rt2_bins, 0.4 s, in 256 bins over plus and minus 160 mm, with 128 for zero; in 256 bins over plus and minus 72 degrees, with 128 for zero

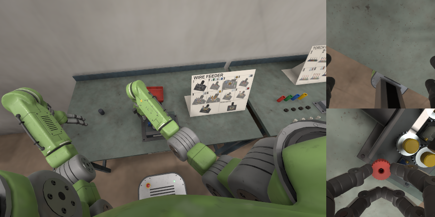R 493 54 127, 0 -1 -100, -82 -58 0, 19, tips 18 -16 145, 18 19 146, -18 5 145, -18 -4 145. L 419 423 221, 0 0 -100, 49 -87 0, 126, tips 18 74 147, 18 -74 147, -18 -74 147, -18 74 147. Base. Head -8 58. Camera 103 -8 830, 52 -8 -85, -14 -99 0

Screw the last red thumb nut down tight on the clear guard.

0 135 130 127 128 128 71 247 128 128 128 128 128 128 128 128 128 128 128 128 128 128 128 128 128 128 0 128 128 128 128 128 128 128 128 128 128 128 128 128 128 128 128 128
